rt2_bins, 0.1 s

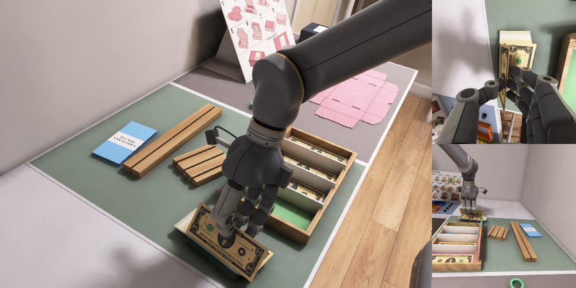R 478 89 78, 6 30 -95, -19 -93 -31, 0, tips 0 -9 174, 30 17 179, 0 14 177, -30 17 179. Camera 330 522 602, 33 -73 -60, -87 -48 10

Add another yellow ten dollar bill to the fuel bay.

0 128 128 130 128 128 128 255 128 128 128 128 128 128 128 127 128 128 128 128
